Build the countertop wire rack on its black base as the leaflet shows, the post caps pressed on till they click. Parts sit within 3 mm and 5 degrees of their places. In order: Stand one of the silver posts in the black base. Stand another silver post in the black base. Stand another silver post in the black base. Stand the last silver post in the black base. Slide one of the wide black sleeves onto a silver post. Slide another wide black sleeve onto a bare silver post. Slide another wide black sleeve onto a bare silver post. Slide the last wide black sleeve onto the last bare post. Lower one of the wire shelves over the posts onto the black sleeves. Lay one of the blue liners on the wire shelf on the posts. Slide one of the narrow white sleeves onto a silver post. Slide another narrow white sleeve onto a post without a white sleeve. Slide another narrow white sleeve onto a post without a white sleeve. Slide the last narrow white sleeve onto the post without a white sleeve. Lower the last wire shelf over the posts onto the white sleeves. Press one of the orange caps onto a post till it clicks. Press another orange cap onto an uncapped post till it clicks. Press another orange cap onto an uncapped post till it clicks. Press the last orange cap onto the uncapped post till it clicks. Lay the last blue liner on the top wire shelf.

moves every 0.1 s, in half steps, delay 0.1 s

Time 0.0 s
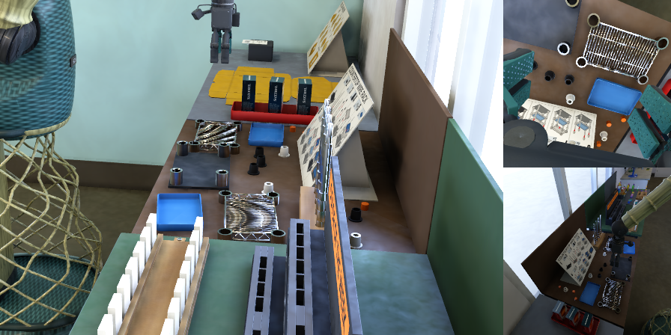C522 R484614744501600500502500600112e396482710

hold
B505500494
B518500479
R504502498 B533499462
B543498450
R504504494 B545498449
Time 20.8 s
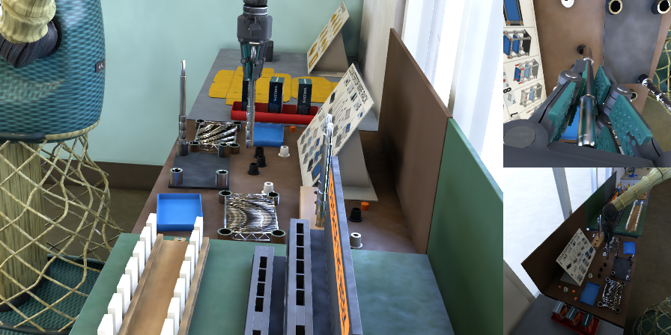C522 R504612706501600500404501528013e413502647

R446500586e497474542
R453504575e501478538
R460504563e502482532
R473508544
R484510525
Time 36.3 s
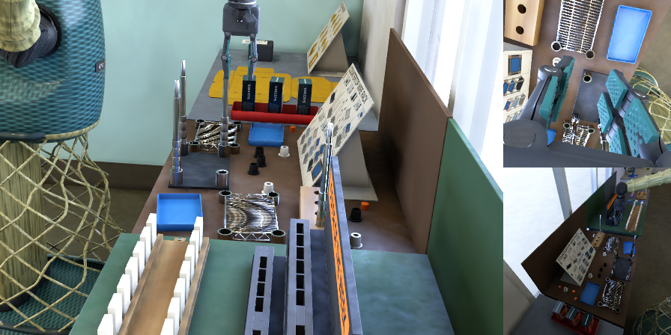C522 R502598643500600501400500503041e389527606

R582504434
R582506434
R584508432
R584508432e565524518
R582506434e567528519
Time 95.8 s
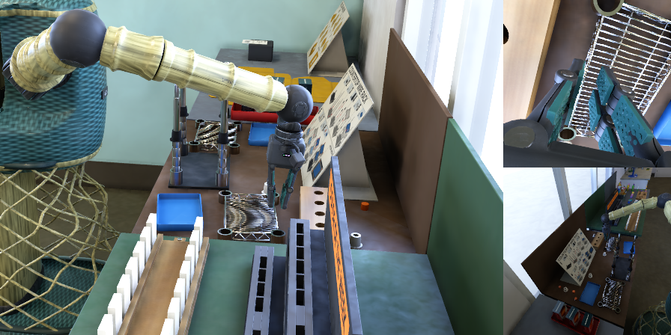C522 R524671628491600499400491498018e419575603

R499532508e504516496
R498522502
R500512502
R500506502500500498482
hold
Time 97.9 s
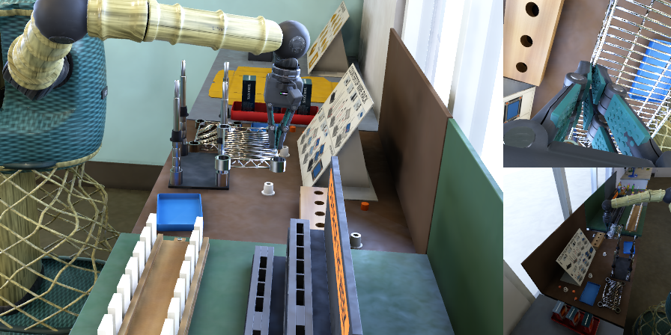C522 R520629634493600500400493498004e408561605

R476400528
R472404530
R466410532
R462418535e476474508
R461438549
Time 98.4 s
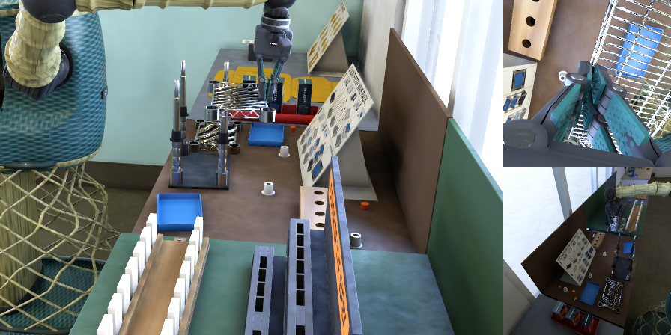C522 R512604642493600499400493498004e401552607

R461460567
R462474585
R462480595e497474518
R465484599e503476520
R467488599502502502500
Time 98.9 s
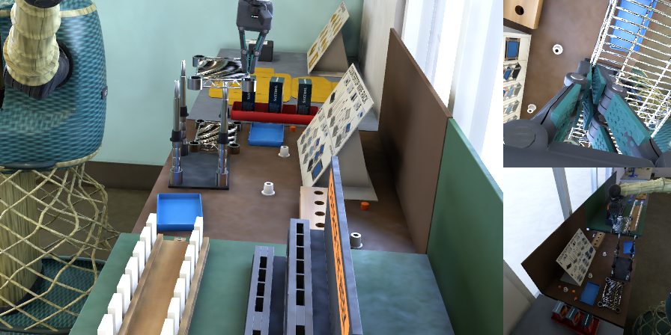C522 R502597664493600499400493498004e399545611

R469488600
R469488600
R469490600e514468533
R471494598e516470533
R474498586e516472533
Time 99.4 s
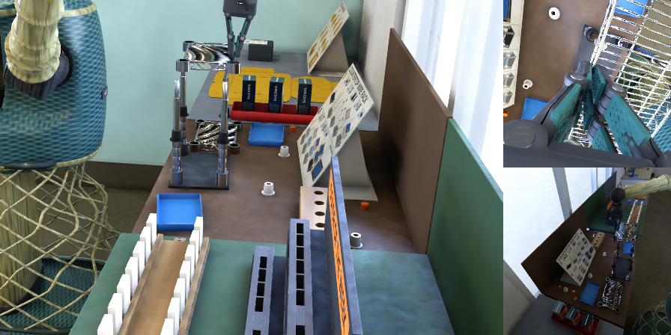C522 R493594691493600499400493499004e401536620

R479500574e514478529
R483504551
R490506531
R497504514
hold
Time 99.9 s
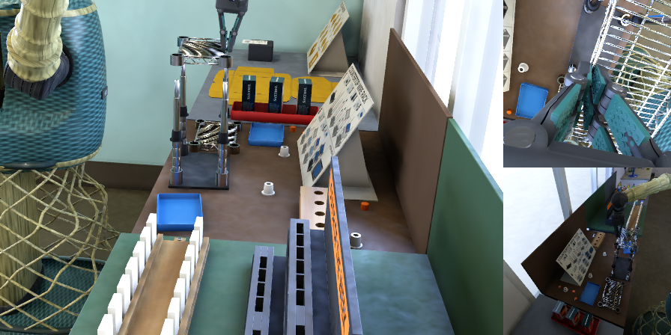C522 R489595703492600500400492498004e403532625

hold
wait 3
R500500500
hold
R498500500500500502500
hold
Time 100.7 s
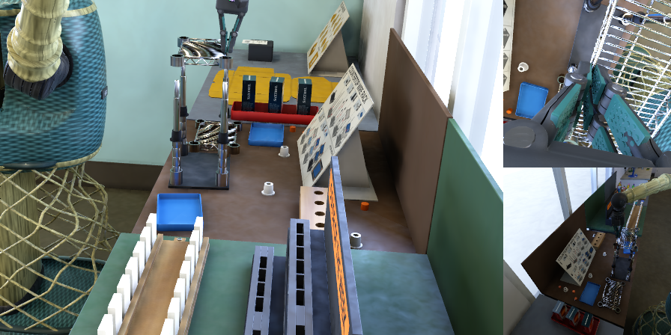C522 R490595703492600500400492498004e403532625

hold
hold
R500512500
R500528500498500500500
R500536500
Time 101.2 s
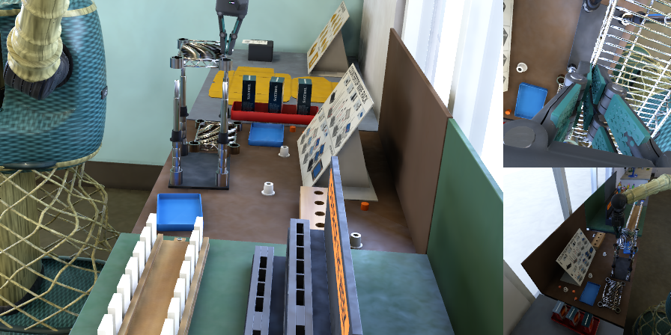C522 R489599702492600500400492499004e404533624

R500536500
R500536500
R500538502e511514491
R498546502
R500554500
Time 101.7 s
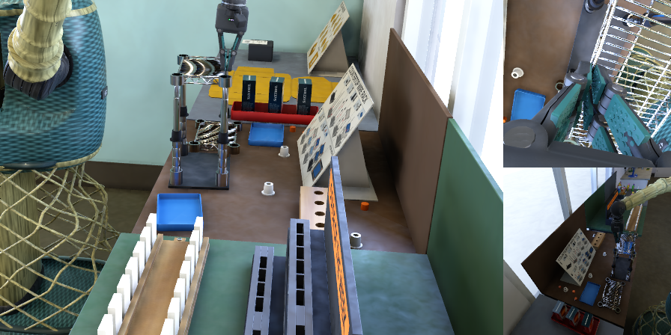C522 R490610702492600499400492498004e406536623

R500556500
R498554502
R498554502
R500556502e520518495
R500554502e520520493
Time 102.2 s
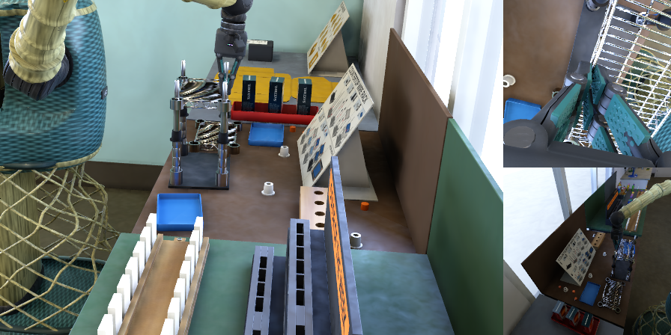C522 R490626703492600499400492498004e411539622

R500550500
R498534500
R498522502
R500516502
R500514500
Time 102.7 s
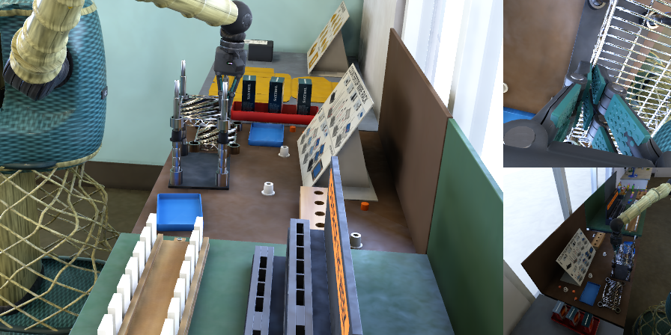C522 R490636703492600499400492499004e414542622

R500512500
R498512502
R498516502
R500520500
R500520500
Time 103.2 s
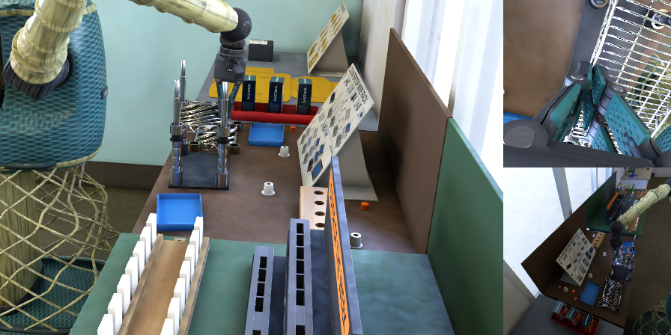C522 R490641702492600499400492498004e416543622

R500518500
R498510502
hold
hold
hold
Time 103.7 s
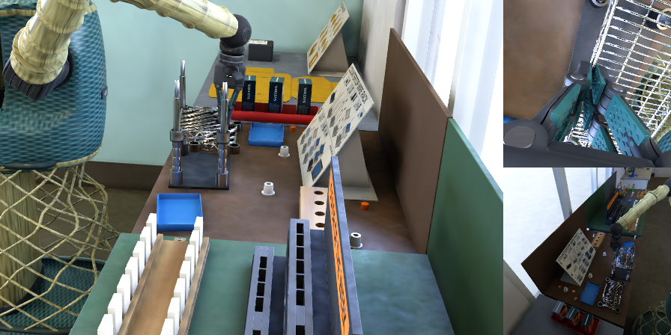C522 R490644702492600500400492499004e417544622

hold
R500496500500500500510e502504496
R500494500e500504496
R500494500
hold
hold
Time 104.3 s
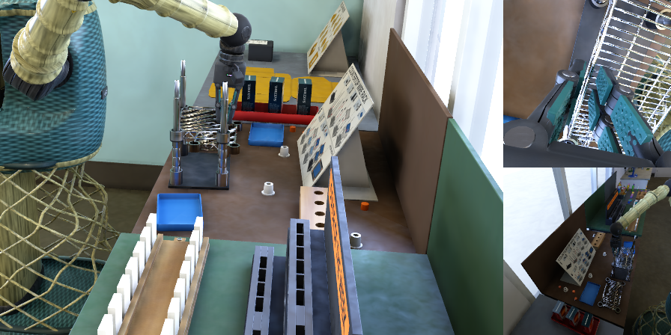C522 R490643702492600500400492498016e416544621

hold
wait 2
R500484502
R500466502
R500460502
R502468506
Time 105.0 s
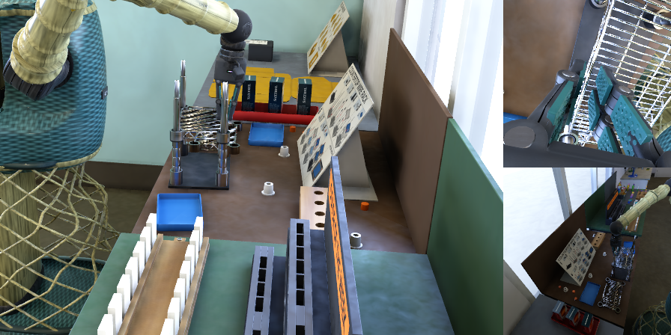C522 R490638702492600500400492499016e414542622

R515482519
R531494536500500500524e536492532
R548506555e557492548
R559514566e573492563
R563518574e577496571
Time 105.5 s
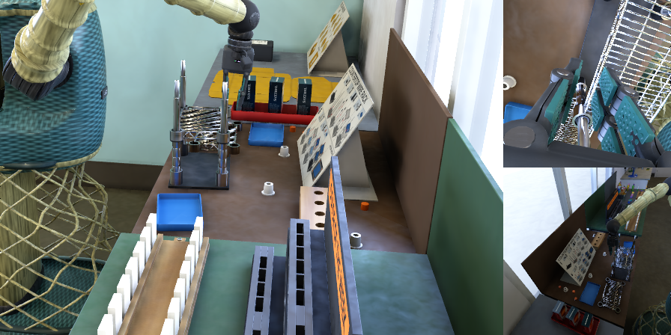C522 R498636712492600499400492498041e426539632

R563520576e575500573
R563522578e573506573
R563522578e571510573
R563524578500502498500e565512574
R562524578500504496500e561514574
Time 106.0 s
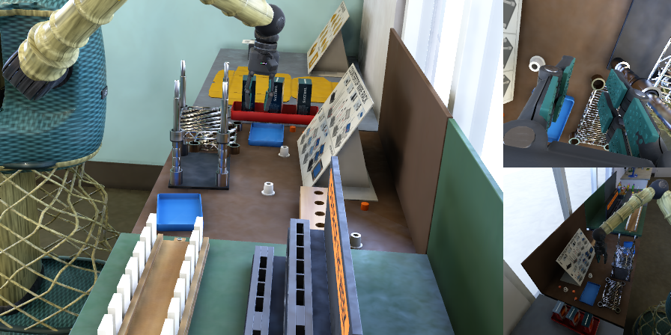C522 R515642732492600499400492499040e446541653

R558526580501506492500
R552526583501506490500
R542530585501508490500
R536534586501508492500e541514575
R529534574502506494500e536520564
